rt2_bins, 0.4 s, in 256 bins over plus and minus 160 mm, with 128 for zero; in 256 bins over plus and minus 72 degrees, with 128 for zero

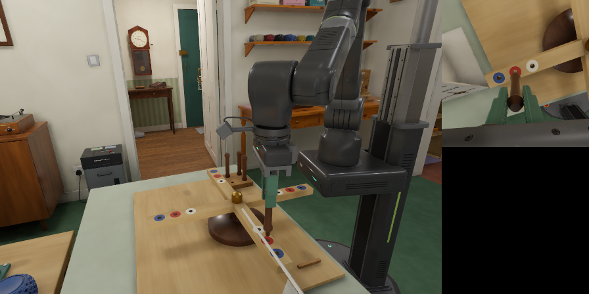R 443 418 202, 0 0 -100, -2 -100 0, 20. Base. Camera 569 852 470, -7 -94 -33, -100 8 -3

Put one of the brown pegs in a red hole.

0 128 128 120 128 128 128 255 128 128 128
